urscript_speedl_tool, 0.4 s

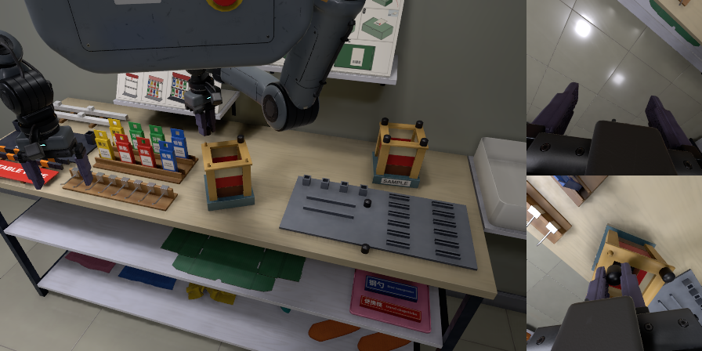R -171 556 948, 1 100 0, 73 0 69, 21. L -447 505 645, 0 100 0, 99 0 12, 94. Base. Camera 1555, -1 61 79, 100 1 0

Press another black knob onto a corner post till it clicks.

speedl(in_tool([0.017, -0.008, 0.060, 0.00, 0.00, 0.00]), a=5) # right
rq_move(254) # right
speedl(in_tool([0.000, 0.000, 0.000, 0.00, 0.00, 0.00]), a=5) # left
rq_move(0) # left
set_base([0.000, 0.000, 0.000])
